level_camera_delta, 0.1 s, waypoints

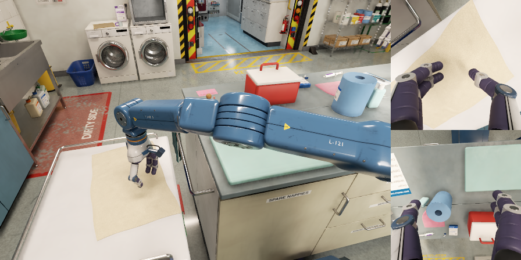R 741 253 856, 0 100 0, -98 0 -21, 126, tips 0 -75 146, 12 74 147, -12 74 147. L -180 558 504, 1 100 -6, -38 -6 -92, 46, tips 0 32 145, 12 -31 146, -12 -31 147. Camera 676, -2 59 80, 100 3 0

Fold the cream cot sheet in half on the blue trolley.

R500501500500500500500 L491491466495537495499t500500501i500500501m500500500
